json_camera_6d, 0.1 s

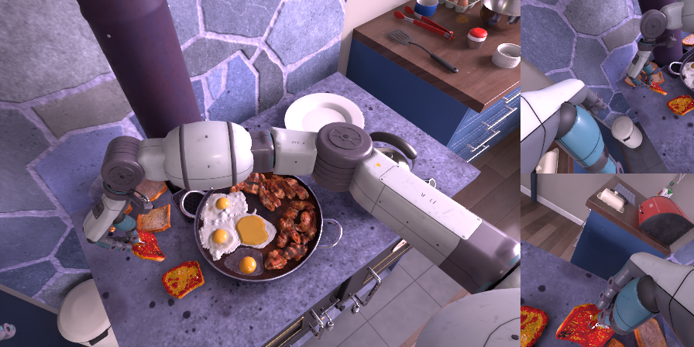R -332 168 818, 15 56 82, -88 45 -15, 0, tips 22 44 153, 35 60 154, 10 61 154. L -347 284 451, 7 59 80, 56 64 -52, 119, tips 21 14 152, 30 -130 154, 6 -130 154. Base. Camera 839, -7 -59 -80
{"right": {"position": [-0.332, 0.168, 0.818], "rotation": [0.456, 0.694, -0.556, -0.878, 0.454, -0.153], "gripper": 0.000, "thumb": [0.022, 0.044, 0.153], "index": [0.035, 0.060, 0.154], "middle": [0.010, 0.061, 0.154]}, "left": {"position": [-0.347, 0.284, 0.451], "rotation": [0.825, -0.489, 0.284, 0.561, 0.643, -0.521], "gripper": 0.119, "thumb": [0.021, 0.014, 0.152], "index": [0.030, -0.130, 0.154], "middle": [0.006, -0.130, 0.154]}, "base": [0.000, 0.000, 0.000]}

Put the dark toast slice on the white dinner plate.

{"right": {"position": [-0.332, 0.168, 0.818], "rotation": [0.456, 0.694, -0.557, -0.878, 0.454, -0.153], "gripper": 0.000, "thumb": [0.024, 0.066, 0.145], "index": [0.031, 0.051, 0.150], "middle": [0.008, 0.052, 0.149]}, "left": {"position": [-0.347, 0.284, 0.451], "rotation": [0.825, -0.489, 0.284, 0.561, 0.643, -0.521], "gripper": 0.119, "thumb": [0.021, 0.014, 0.152], "index": [0.030, -0.130, 0.154], "middle": [0.006, -0.130, 0.154]}, "base": [0.000, 0.000, 0.000]}
